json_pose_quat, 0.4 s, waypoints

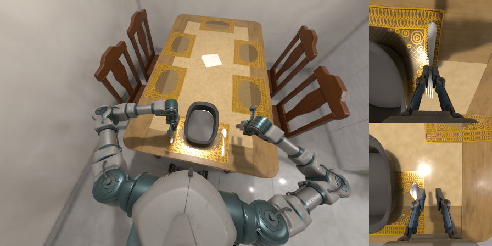R 469 -257 895, 38 1 -92, 2 -100 0, 24. L 401 147 839, -9 -1 -100, -4 100 0, 6. Base. Camera 100 12 1578, 43 9 -90, 21 -98 0
{"right": {"position": [0.469, -0.257, 0.895], "rotation": [0.002, -0.981, -0.012, -0.195], "gripper": 0.024}, "left": {"position": [0.401, 0.147, 0.839], "rotation": [0.046, 0.019, -0.999, 0.002], "gripper": 0.006}, "base": [0.000, 0.000, 0.000]}

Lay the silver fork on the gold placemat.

{"left": {"position": [0.401, 0.148, 0.788], "rotation": [0.044, 0.002, -0.999, 0.001], "gripper": 0.000}}
